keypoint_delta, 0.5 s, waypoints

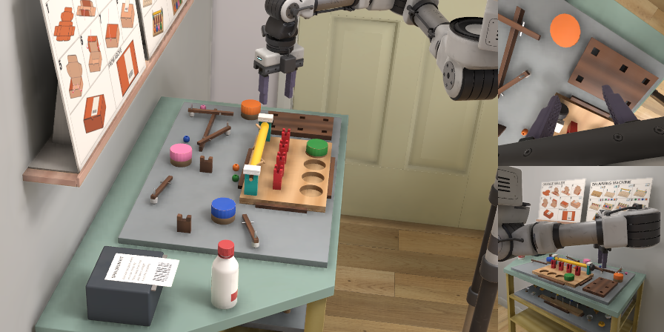R 101 842 1796, -1 100 2, 83 0 56, 63. Base. Camera 953, 2 50 87, 100 -4 0

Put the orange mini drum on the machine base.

R441536578506499491500499499
